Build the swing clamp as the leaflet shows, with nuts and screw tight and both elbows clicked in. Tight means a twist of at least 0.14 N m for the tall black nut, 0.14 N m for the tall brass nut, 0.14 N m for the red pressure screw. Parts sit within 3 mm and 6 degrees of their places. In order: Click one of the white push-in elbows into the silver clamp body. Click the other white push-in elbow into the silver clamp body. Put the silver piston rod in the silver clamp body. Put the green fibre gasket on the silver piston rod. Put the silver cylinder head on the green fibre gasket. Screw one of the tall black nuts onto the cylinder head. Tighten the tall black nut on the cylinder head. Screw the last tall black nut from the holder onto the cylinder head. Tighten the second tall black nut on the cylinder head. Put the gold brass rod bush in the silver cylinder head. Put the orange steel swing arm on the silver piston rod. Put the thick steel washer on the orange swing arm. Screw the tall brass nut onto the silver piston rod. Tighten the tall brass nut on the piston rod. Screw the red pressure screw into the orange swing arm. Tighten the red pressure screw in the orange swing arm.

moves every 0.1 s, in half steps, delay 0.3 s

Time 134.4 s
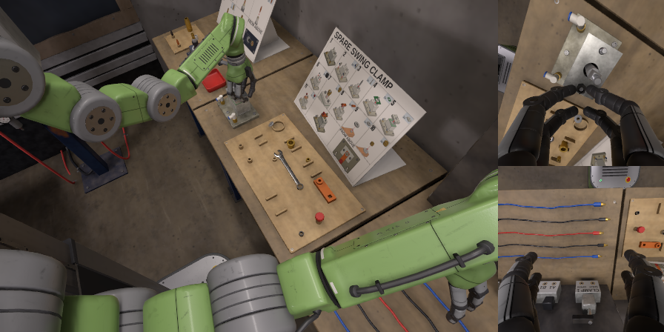C556 R557640279500600500453500588126t518426647i518574647m482574647r482426647e485600261 L469683444500600500539500592014t519515646i518485646m482488645r482512645e423621382

L492500484500584500500t500494497i500508496m500507496r500492496
L489498481501618498500i500509496m500507496r500493496
L485498483501626498500t500493497i500510496m500507497r500493497
L481498488500626500500t500492496i500511495m500506497r500494497
L481496492500626500500i500512495m500506497
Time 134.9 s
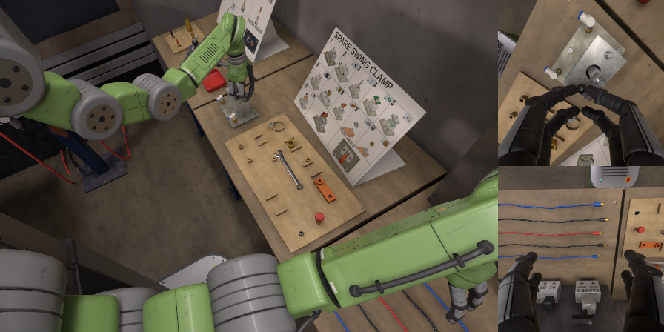C556 R557640279500600500453500588126t518426647i518574647m482574647r482426647e485600261 L469683443500600500553500585011t518513646i518487646m482492644r482508644e423621381

L480496497500626500500t500490496i500513495m500507497r500493497
L480496500500620500500t500493498i500510496m500505498r500495498
L484496500500592500500t500498500i500503499m500502500r500498500e494500501
L492496501500552500500t500501500i500499500m500499500r500501500e499502502
L501498498500480500500t500501500i500499500m500499500r500501500
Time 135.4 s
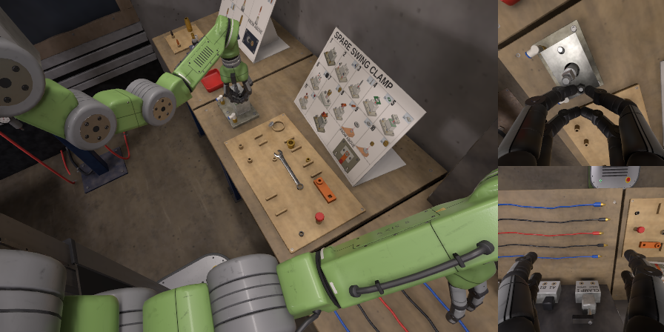C556 R557640279500600500453500588126t518426647i518574647m482574647r482426647e485600261 L465683441500600500599500490009t518512646i518487646m482494643r482506643e420621378

L512498497500416500500t500501499m500498499r500501499
L518500496500380500500m500499500r500501500
L518498499500374500500
L516498502500374500500i500500499
L514498508500374500500
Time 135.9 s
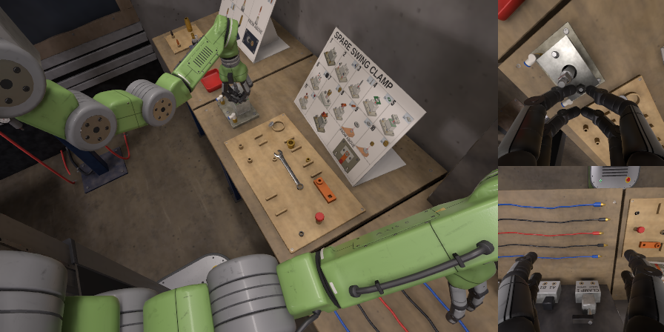C556 R557640279500600500453500588126t518426647i518574647m482574647r482426647e485600261 L465683441500600500600500495013t518514646i518485646m482492643r482508643e419622378

L511498511500374500500
L509498515500380500500t500500501i500500501m500496503r500504503
L504498511500408500500t500498501i500502501m500497503
L501498506500450500500t500497501i500502501
L497498495500522500500t500499500i500501500r500499500
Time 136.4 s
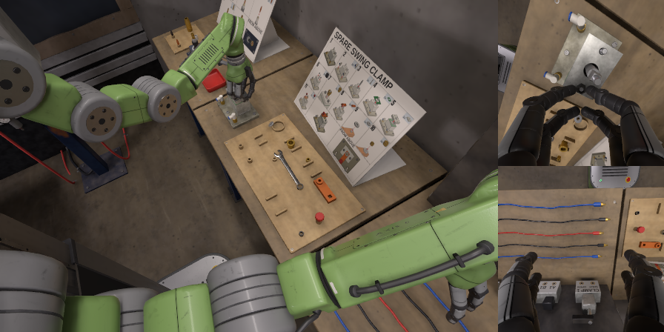C556 R557640279500600500453500588126t518426647i518574647m482574647r482426647e485600261 L469683443500600500548500588013t518515646i518485645m482491644r482508644e422622381

L494498485500584500500t500496498i500506497m500506497r500493497
L489498481501618498500t500493497i500512495m500512495r500488495
L485498483501626498500
L483498486502626501500t500493497i500511496r500492497
L479498491502626501500i500510496m500507497
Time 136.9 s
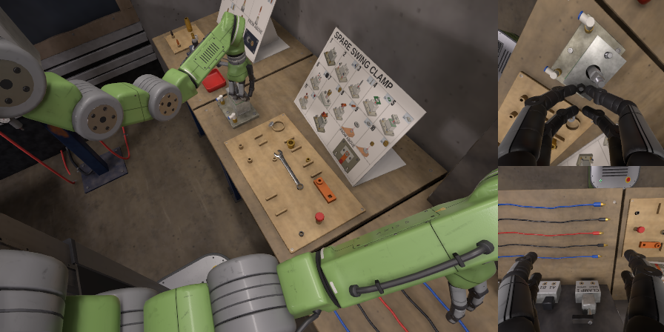C556 R557640279500600500453500588126t518426647i518574647m482574647r482426647e485600261 L469683443500600499553500585010t518513646i518487646m482491645r482508645e423621381

L478498496500626500500t500492497i500511496m500508497r500492497
L480498500500622500500t500494498i500508497m500506498r500494498
L486500502500594500500t500498499i500503499m500502499r500498499
L492502501500550500500t500501500i500499500m500499500r500501500
L502502497500478500500t500502500m500499500r500501500
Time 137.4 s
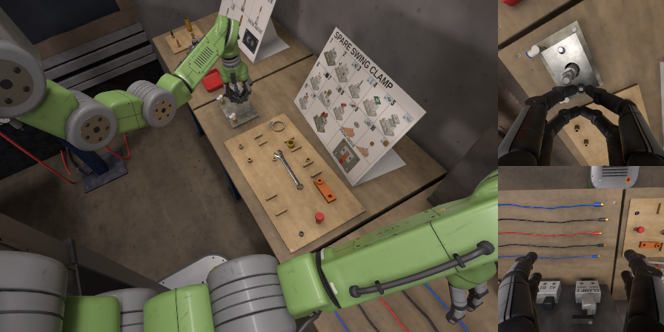C556 R557640279500600500453500588126t518426647i518574647m482574647r482426647e485600261 L465683441500600500599500490009t519512646i518487646m482494644r482505644e420622378

L511500496500416500500t500502500i500498500m500498500r500502500
L518498496500382500500t500502500i500498500r500502500
L517496501500374500500
L516498505500374500500
L514498508500374500500m500496500r500504500
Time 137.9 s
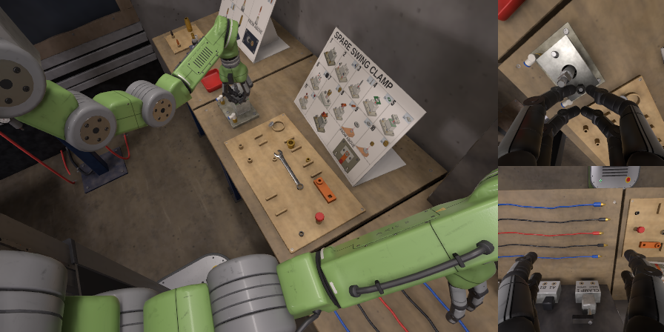C556 R557640279500600500453500588126t518426647i518574647m482574647r482426647e485600261 L465683441500600500600500496014t519515646i518484646m482492645r482508645e419622378

L511498511500374500500i500501500m500495501r500506501
L509496515500380500500t500498501i500501501m500498502r500502502
L504496511501408498500t500496501i500503501
L501498506501450498500i500504501r500499501
L497500495500520500500t500496498i500505498m500505498r500495498
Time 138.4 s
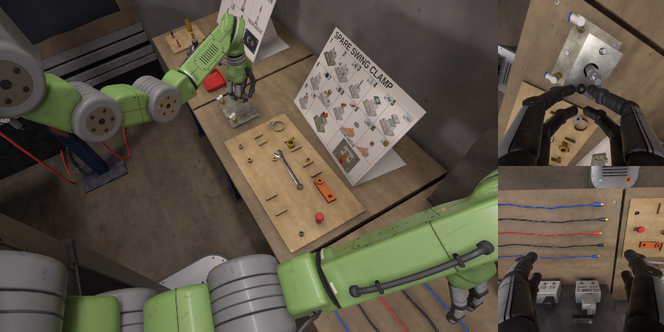C556 R557640279500600500453500588126t518426647i518574647m482574647r482426647e485600261 L469683443500600500548500588015t519516646i518484646m482487645r482512645e423622381

L492498484500584500500t500494497i500509496m500509496r500491496
L489498481500620500500t500496498i500506497m500505498r500494498
L485498483500626500500i500506498m500503499r500497499
L483498486500626500500t499494497i500508497m500503499r500497499
L480498490500626500500t499494498
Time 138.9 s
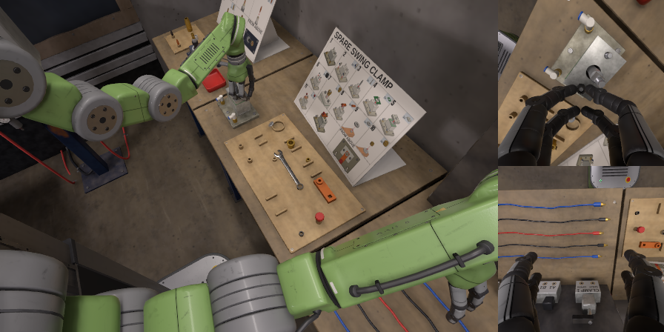C556 R557640279500600500453500588126t518426647i518574647m482574647r482426647e485600261 L469683443500600500563500578011t519513647i518486646m482493644r482507644e422622380

L479498494500626500500i500507498
L480498500500620500500t500496498i500505498
L485500503500592500500t500498499i500502499m500501500r500499500
L491500505500550500500t500501500i500501500m500499500r500501500
L503500500500480500500t500502500i500499500m500498500r500502500
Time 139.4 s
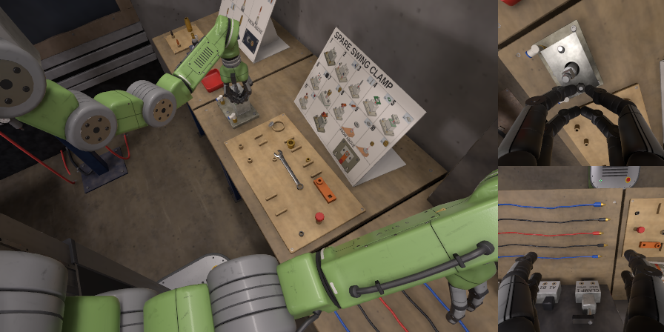C556 R557640279500600500453500588126t518426647i518574647m482574647r482426647e485600261 L465683440500600500599500490010t518512646i518486646m482493644r482507645e420622378

L512500497500416500500t500502500i500499500m500498500r500502500
L518498496500380500500t500502500i500498500m500497500r500503500
L517498501500374500500m500498500
L516498502500374500500
L514498508500374500500i500499500
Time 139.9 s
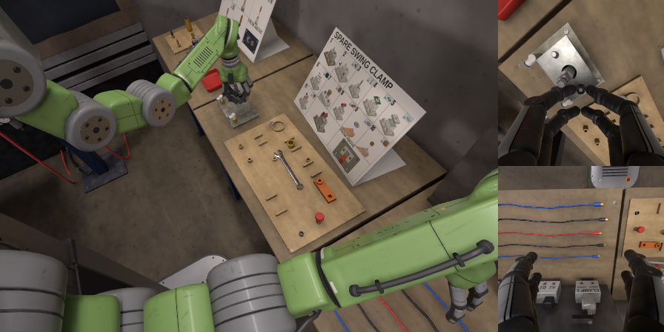C556 R557640279500600500453500588126t518426647i518574647m482574647r482426647e485600261 L465683441500600500600500496014t519514646i518485646m482491645r482508645e419622378

L513498513500374500500
L509498515501380498500t500498500i500502500m500499502r500501502
L504498511501408498500i500503499m500499501r500501501
L501498506500450500500t500495498i500508497m500505498r500495498
L497498495500522500500t500491497i500514495m500512495r500488495
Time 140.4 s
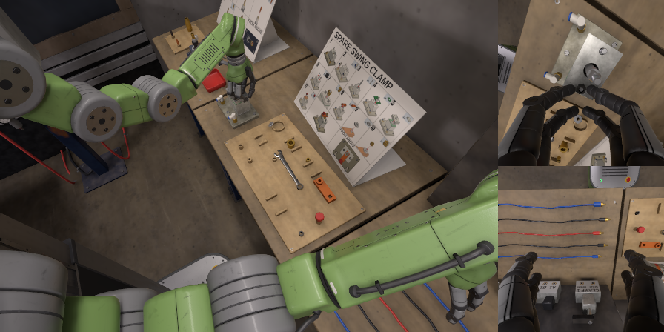C556 R557640279500600500453500588126t518426647i518574647m482574647r482426647e485600261 L469683443500600500548500588016t519515646i518484646m482490645r482510645e423621381

L494496485500586500500t500490496i500514495m500513495r500487495
L489496481500618500500
L485498483500626500500
L480500487500626500500
L478500493500626500500t500493498m500507497
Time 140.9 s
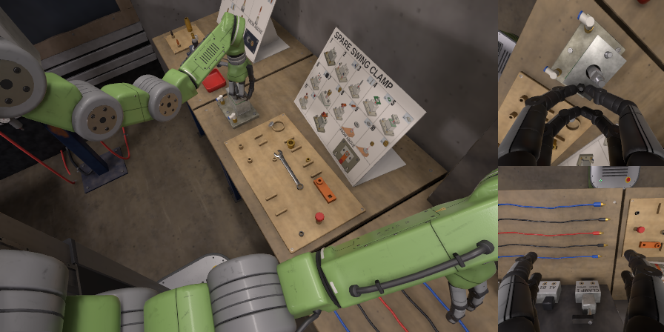C556 R557640279500600500453500588126t518426647i518574647m482574647r482426647e485600261 L469683442500600500562500578009t519512646i518487646m482494644r482506644e423622380

L478500498500626500500i500512495r500493497
L480502500500620500500t499495498i500508497m500505498r500495498
L484504500500594500500t499498499i500503499m500502499r500498499
L490506500497560500500t500503500i500498501m500499500r500501500
L494506501497528500500t500505501i500496501m500499500r500501500
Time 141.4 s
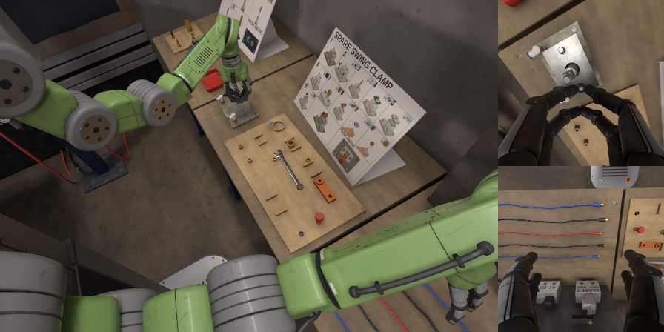C556 R557640279500600500453500588126t518426647i518574647m482574647r482426647e485600261 L465682441500600501599500490005t519511646i518490645m482494644r482506644e420622378

Lt500505501i500495501m500498500r500502500
Lt500503501i500496501m500498500r500502500
L497502498500500500500
Li500499500
Lm500499500r500501500
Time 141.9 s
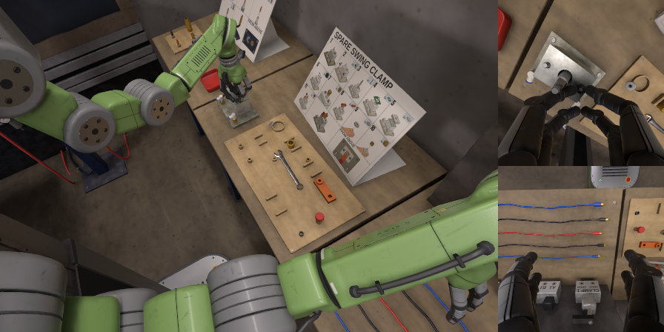C556 R557640279500600500453500588126t518426647i518574647m482574647r482426647e485600261 L463683441500600500589500454012t519514645i518486645m482492644r482508645e419621378

Lt500501500i500500501m500495501r500505501
L500498497i500499501m500494502r500506502
Lt500501501
L500498497t500501501m500497501r500503501
L500498497m500498500r500502500
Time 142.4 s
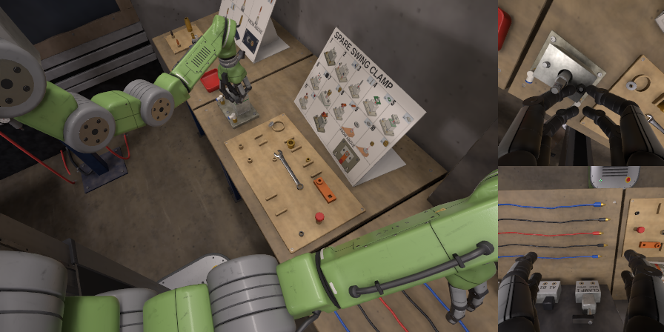C556 R557640279500600500453500588126t518426647i518574647m482574647r482426647e485600261 L463683441500600500589500454015t519515646i518484646m482489645r482512645e419622378

hold
Lm500499500r500501500
hold
L498498499500490500500
L503498500500470500500
L504498501500450500500
L506498502500436500500
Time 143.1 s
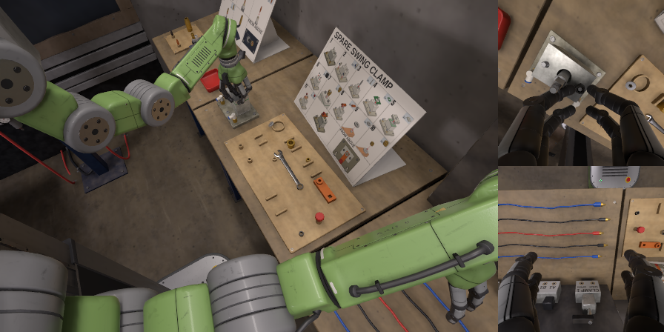C556 R557640279500600500453500588126t518426647i518574647m482574647r482426647e485600261 L463683441500600500589500454016t519516647i518484646m482484646r482516646e419622378

L508498503500428500500
L508496503500426500500
L508496503500426500500
L508498503500424500500
L508498503500424500500
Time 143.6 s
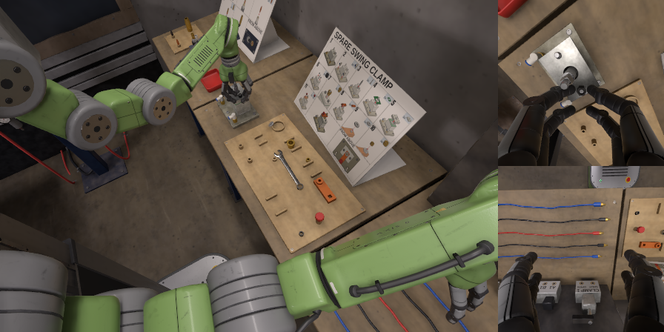C556 R557640279500600500453500588126t518426647i518574647m482574647r482426647e485600261 L465683442500600500600500496016t519516647i518484646m482484646r482516646e420622379

L506498502500424500500
L507496501500426500500
L509498502500424500500
L508498503502426501500
L508498503502428501500
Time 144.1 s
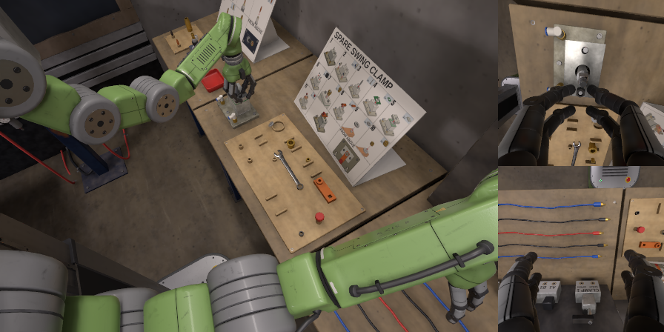C556 R557640279500600500453500588126t518426647i518574647m482574647r482426647e485600261 L467683443500600499581500559016t519516647i518484646m482484646r482516646e422621381

L506498502501440498500
L504496501501454498500
L501498498500472500500t500494499i500505500m500504500r500496500
L500498497500488500500
Lt500495500i500505500m500504500r500495500
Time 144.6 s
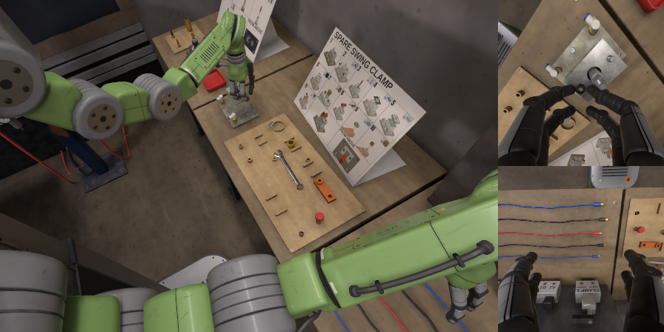C556 R557640279500600500453500588126t518426647i518574647m482574647r482426647e485600261 L470683444500600500527500596016t519516647i518484646m482484646r482516646e423621382

Lt500501500i500502500m500504500r500495500
Li500500499m500504500r500495500
Lm500504500r500495500
L498498499m500504500r500495500
Li500499500m500504500r500496500
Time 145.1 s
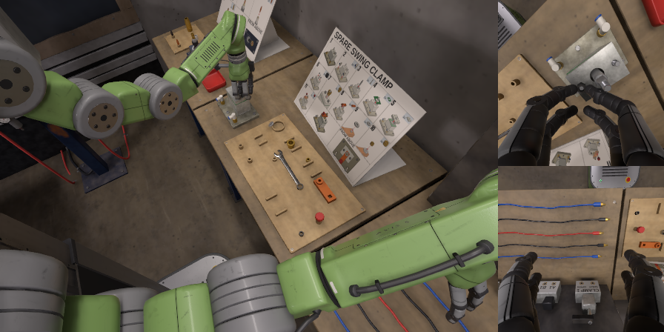C556 R557640279500600500453500588126t518426647i518574647m482574647r482426647e485600261 L470682444500600500518500598011t519514647i518487647m482488646r482511647e424621382

Lt500498500m500501500r500499500
Lt500490496i500512495m500512494r500487493
Lt500481491i500524488m500524486r500476485
Lt500477487i500531482m500531480r500469479
L498498496500512500500
L496502492500534500500t500485492i500526486m500528482r500472482
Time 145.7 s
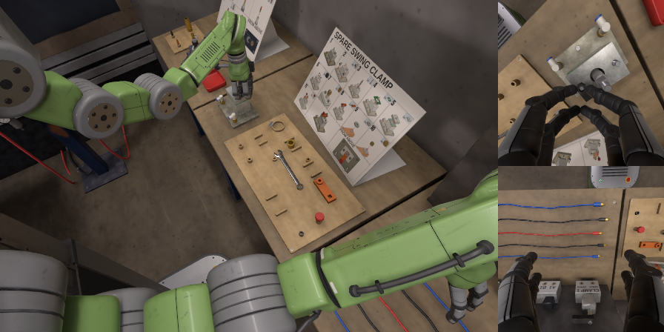C556 R557640279500600500453500588126t518426647i518574647m482574647r482426647e485600261 L470683444500600500518500598010t519513647i518488646m482493646r482506646e424621382

L495502491500552500500t500485492i500526485m500529481r500471481
L495502491500560500500t499484491i500527484r500470480
L493502492500560500500
L492504491500560500500
L491504493500562500500
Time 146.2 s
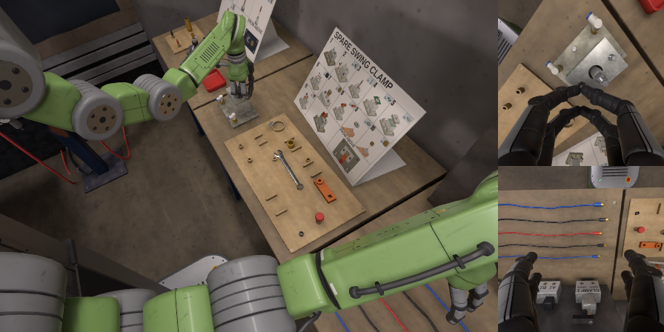C556 R557640279500600500453500588126t518426647i518574647m482574647r482426647e485600261 L470682443500600500537500593000t519507644i518492644m482495645r482504645e423621381

L489504494500562500500
L489504494500560500500
L490504497500560500500
L488504499498562499500
L489504501498562499500
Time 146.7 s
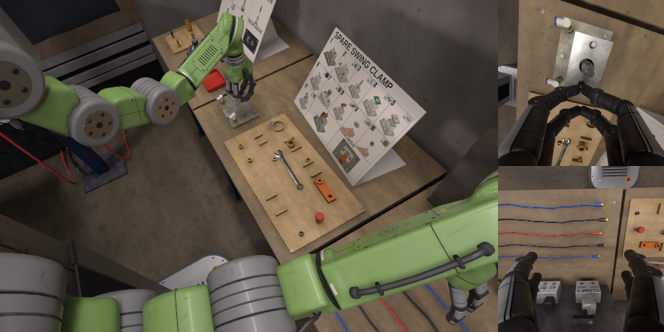C556 R557640279500600500453500588126t518426647i518574647m482574647r482426647e485600261 L468682441500600500582500558000t519507644i518491645m482494645r482504645e422622379

L490504503500548500500
L495506503500526500500
hold
hold
L499500502500500500500
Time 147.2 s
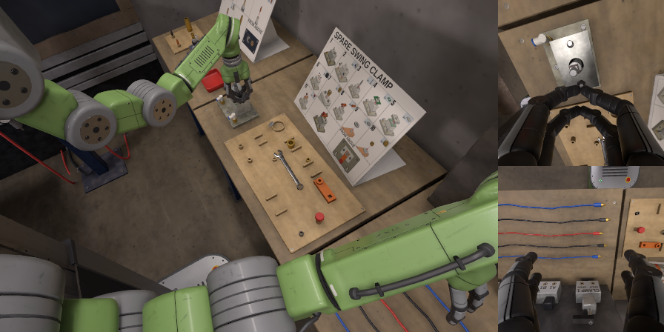C556 R557640278500600500453500588126t518426647i518574647m482574647r482426647e485600261 L466682440500600500598500517000t519506644i518492645m482494645r482504645e420622378

hold
hold
hold
L498498499500500500500
hold
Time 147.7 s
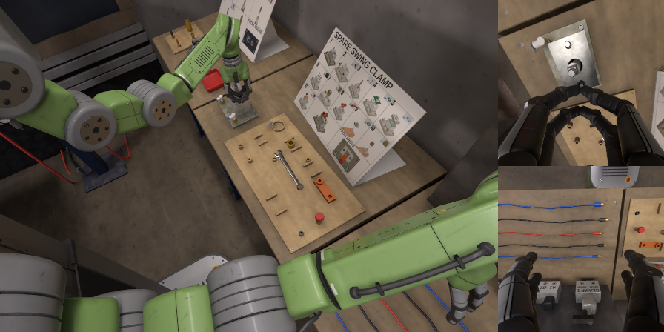C556 R557640279500600500453500588126t518426647i518574647m482574647r482426647e485600261 L466682440500600500599500515000t519506644i518491645m482494645r482504645e420622378

Lm500528481r500471480
Lt500484491
L498498499500500500500m500527481r500472480
Lr500473480
Lm500526481r500474481
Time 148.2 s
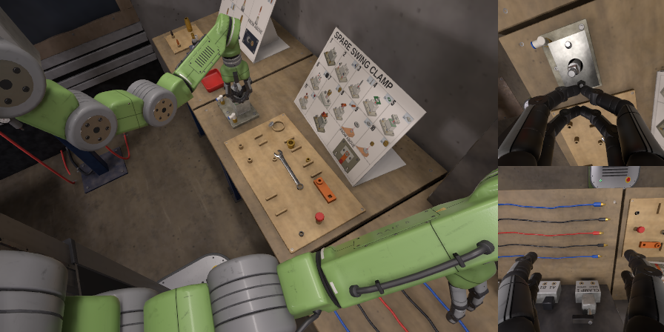C556 R557640279500600500453500588126t518426647i518574647m482574647r482426647e485600261 L466681440500600500599501515000t519506644i518492645m482495645r482504645e420622378

Lm500525482r500475481
Lr500475482
Lt500486492i500525485m500521485r500479484
Lt500494497i500514493m500508494r500493494
Lt500505502i500499500m500490502r500511502
Lt500510503i500492502m500482504r500519504
Lt500511503i500491502
Lm500491502r500510502
Lt500502501i500497501m500498501r500502501
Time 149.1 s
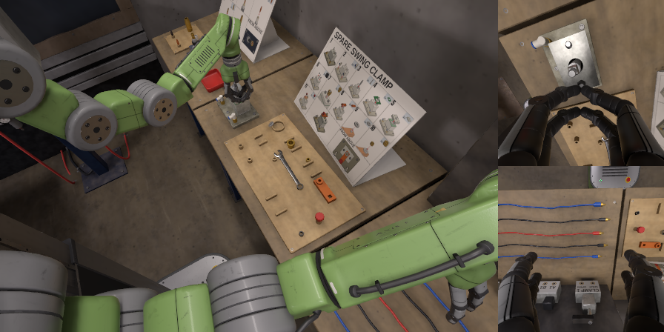C556 R557640279500600500453500588126t518426647i518574647m482574647r482426647e485600261 L466681440499600499599501515000t519508644i518492645m482491643r482509643e420622378

Li500499500m500502500r500498500
Lt500499500
Lm500503500r500497500
hold
Lm500502500
Lr500499500
L497498498501504498500m500501500r500499500
Lm500501500r500499500
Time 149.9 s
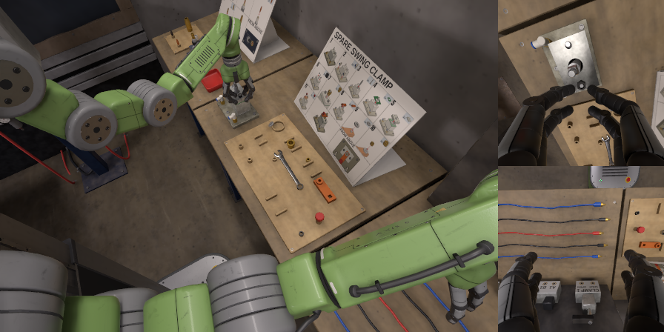C556 R557640279500600500453500588126t518426647i518574647m482574647r482426647e485600261 L466681440499600500599501515017t519517647i518483646m482481646r482519646e420622378

hold
Lm500502500r500498500
Lr500499500
hold
L504490488500502500500
L512482469500506500500t500501499i500499500m500498500r500501500
L523488432500512500500
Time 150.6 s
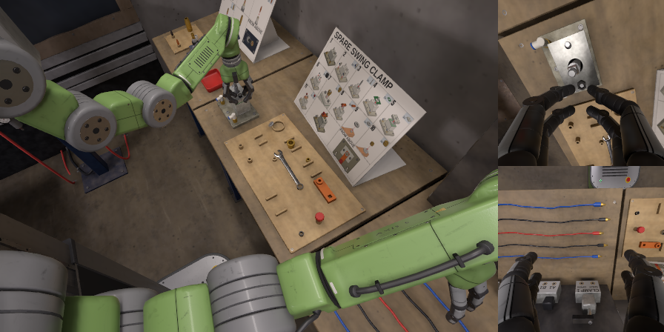C556 R557640279500600500453500588126t518426647i518574647m482574647r482426647e485600261 L466681440500600500599500513017t519517647i518483646m482483646r482517646e420622377

L533504393500518500500t500501500i500499500
L539514373500520500500
L540516368500520500500
L541516370497520500500
L541516370497522500500
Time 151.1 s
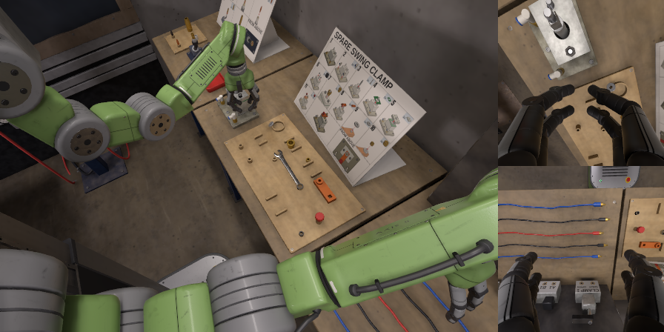C556 R557640279500600500453500588126t518426647i518574647m482574647r482426647e485600261 L471680424500600501600500504019t519518646i518483646m482482646r482518646e419625369

L541516370498522499500
L540516371498520499500
L540514371498520499500
L540514371497522500500
L541516370498522499500
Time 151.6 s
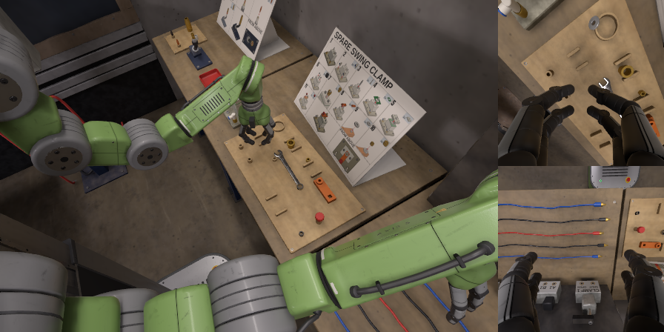C556 R557640279500600500453500588126t518426647i518574647m482574647r482426647e485600261 L482685391500600501599500485019t519518647i518482647m482482646r482518646e416631353

L541516370498520499500
L543516371498520499500
L542514372498520499500
L540514371498522499500
L540514371498520499500
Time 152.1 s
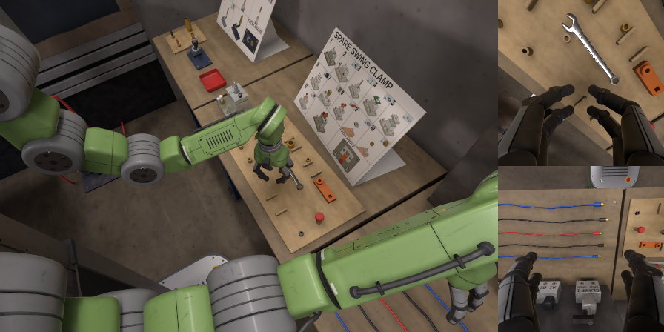C556 R557640279500600500453500588126t518426647i518574647m482574647r482426647e485600261 L493689358500600501595500467019t519518647i518482647m482482646r482518646e417633343

L539512383498518499500
L535510398498516499500
L525508423498514499500
L516504447497510498500
L508502471
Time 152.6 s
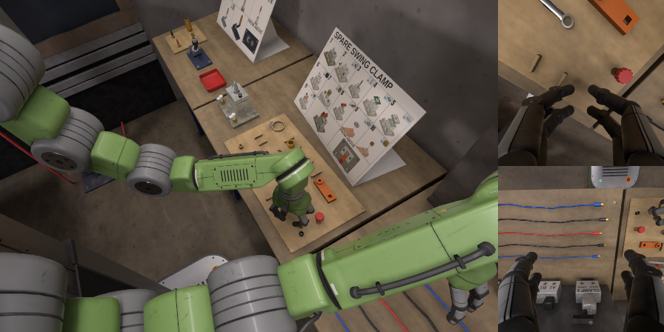C556 R557640279500600500453500588126t518426647i518574647m482574647r482426647e485600261 L504693326500600501587501451019t519518647i518482647m482482646r482518646e426632334

L504500485498502499500
L498500496
hold
hold
hold
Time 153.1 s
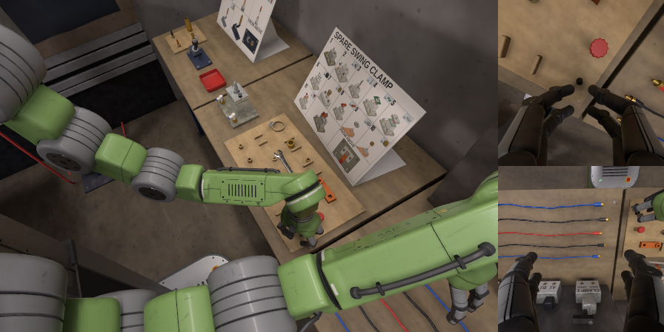C556 R557640279500600500453500588126t518426647i518574647m482574647r482426647e485600261 L508694316500600501584500446019t519518647i518482647m482482646r482518646e431630329

L499498502
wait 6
L496498502
hold
hold
hold
L497510500500484500500
L497522500500472500500
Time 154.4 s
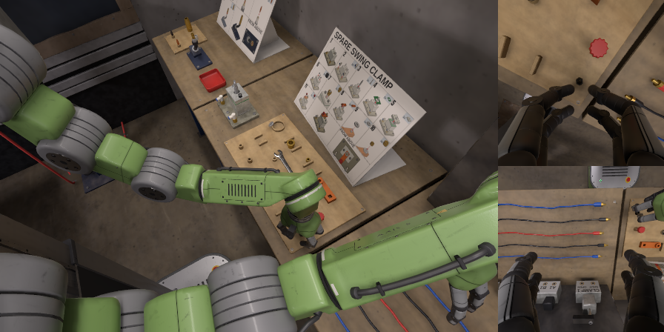C556 R557640279500600500453500588126t518426647i518574647m482574647r482426647e485600261 L507694316500600500584500446019t519518647i518482647m482482646r482518646e431630329

L497532500500472500500
L497534500498480499500
L494534501
L497528500
L497518500500500500500
